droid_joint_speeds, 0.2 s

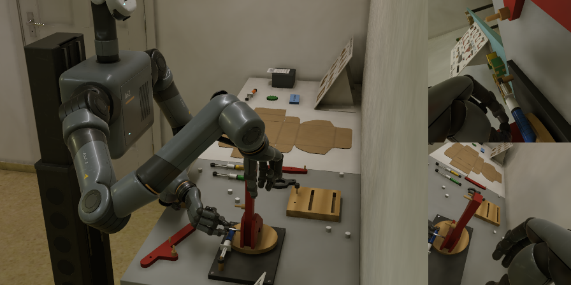R joints 31 54 2 109 92 -100 -31, 533 -272 302, 0 0 -100, 33 94 0, 30, tips 17 23 123, 26 70 125, 6 70 124, -13 40 67. L joints 18 26 -81 108 -51 -49 5, 411 -117 79, 93 4 -36, -4 100 0, 2, tips 17 -33 123, 25 -59 124, 6 -45 63, -14 -43 56. Torso joints 639. Base. Camera 721 -1365 907, -24 88 -41, 97 25 -1

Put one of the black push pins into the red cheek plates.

[0.00, 0.00, 0.00, 0.00, 0.00, 0.00, 0.00, 0.68, 0.000, 0.000, 0.000, 0.000, 0.000, 0.000, 0.000, 0.000, 0.000, 0.000, 0.000, 0.000, 0.04, 0.01, 0.04, -0.06, -0.03, 0.11, 0.08, 1.00, 0.000, 0.000, 0.000, 0.000, 0.000, 0.000, 0.000, 0.000, 0.000, 0.000, 0.000, 0.000, 0.000, 0.000, 0.000, 0.00]
